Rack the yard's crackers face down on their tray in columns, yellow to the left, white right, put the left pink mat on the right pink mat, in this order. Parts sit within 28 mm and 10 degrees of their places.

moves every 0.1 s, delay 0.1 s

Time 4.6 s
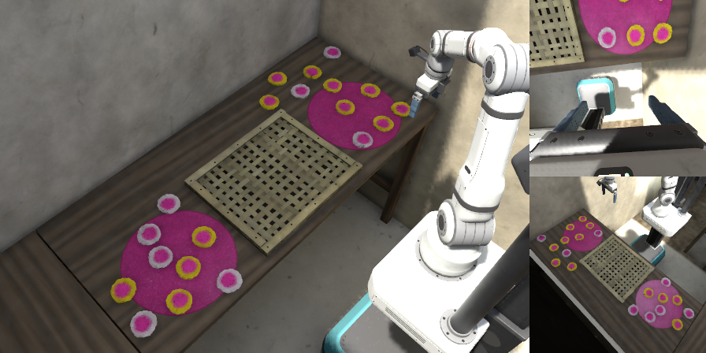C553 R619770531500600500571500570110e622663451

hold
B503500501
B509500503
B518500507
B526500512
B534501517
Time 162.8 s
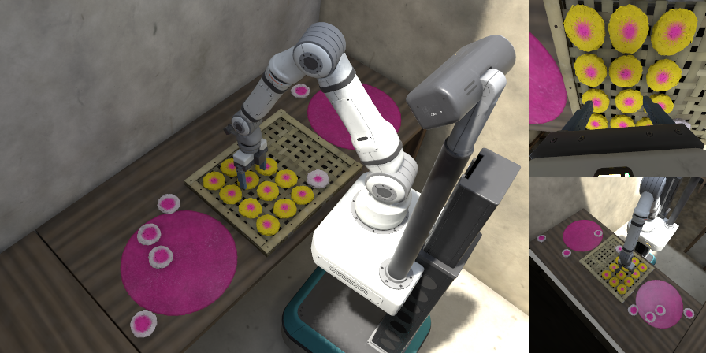C553 R490816493507599486559507580090e528678480

R453500492508489513500
R452501492508489513500
R450502492508490514500
R448502491508490515500
R447504491507491515500
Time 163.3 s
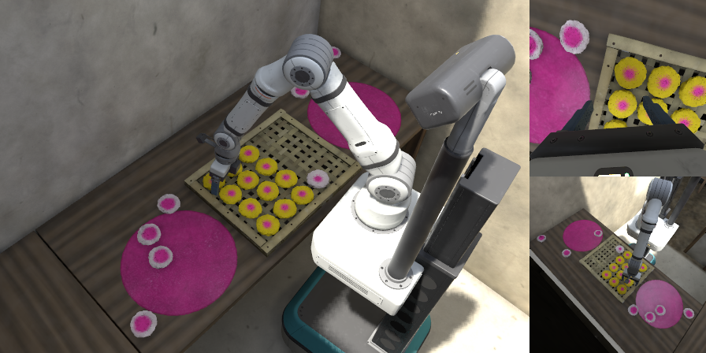C553 R465817489485599501540505592090e522680473

R447505491506491515500
R447507491506492515500
R448508491506492515500
R453510491505493513500
R460510493504494511500
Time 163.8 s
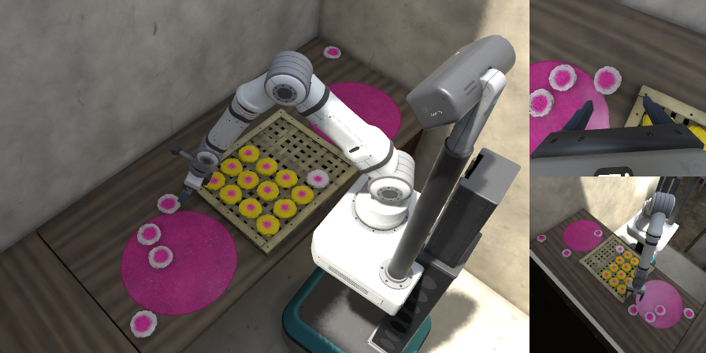C553 R437820484459591508523502597090e511689469

R473508495503496508500
R485505498501498505500
R494501500
R499500500500500501500
R500500500
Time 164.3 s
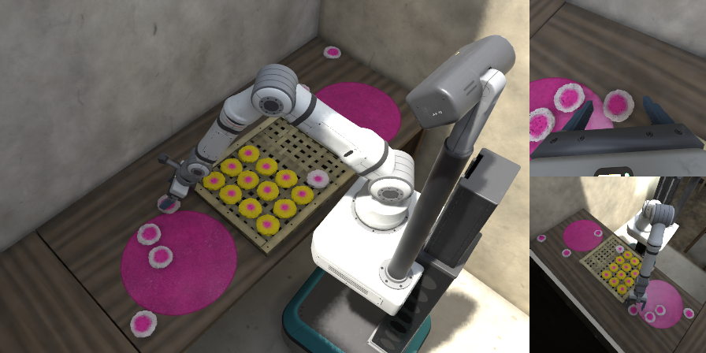C553 R421824481445583508515500599090e505696468

hold
hold
R498505501501500504500
R495510500501500508500
R495516500502500512500
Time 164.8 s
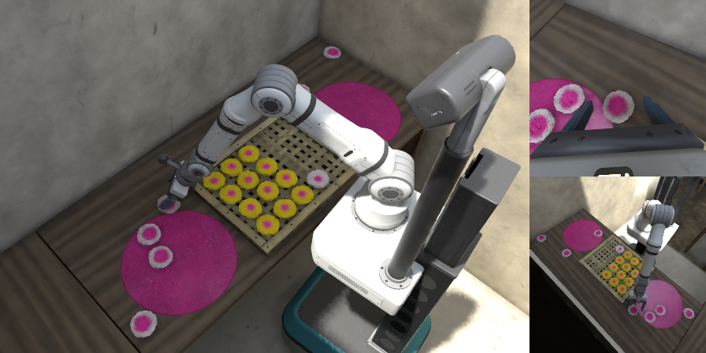C553 R421825481443582509515500599090e504697468

R497519500502500514497
R499518500502500511500
R500516500502500507500
R500512500501500504500
R500508500500500501497
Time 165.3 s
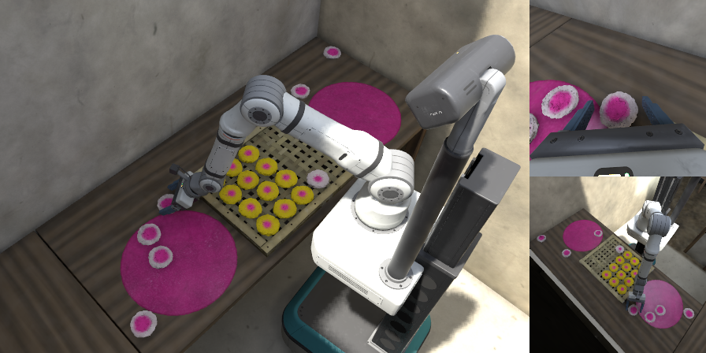C553 R419833481428569511515500599087e498706469

R499503500
hold
hold
R501500500500500500497
hold
